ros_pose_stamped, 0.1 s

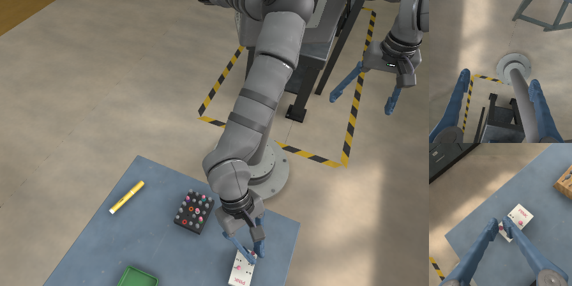R 737 -190 70, 48 26 -84, 48 -88 0, 9. L 416 120 230, 0 0 -100, -37 -93 0, 124. Camera 860 -294 734, -56 4 -83, 7 100 0
right_pose: {position: {x: 0.7371, y: -0.1896, z: 0.0697}, orientation: {x: -0.929, y: -0.238, z: -0.274, w: 0.070}}
right_gripper: {position: 0.0089}
left_pose: {position: {x: 0.4159, y: 0.1205, z: 0.2299}, orientation: {x: 0.982, y: -0.189, z: 0.000, w: 0.000}}
left_gripper: {position: 0.1240}

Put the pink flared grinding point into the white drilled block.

right_pose: {position: {x: 0.7371, y: -0.1896, z: 0.0597}, orientation: {x: -0.929, y: -0.238, z: -0.274, w: 0.070}}
left_pose: {position: {x: 0.4161, y: 0.1205, z: 0.2298}, orientation: {x: 0.982, y: -0.189, z: 0.000, w: 0.001}}
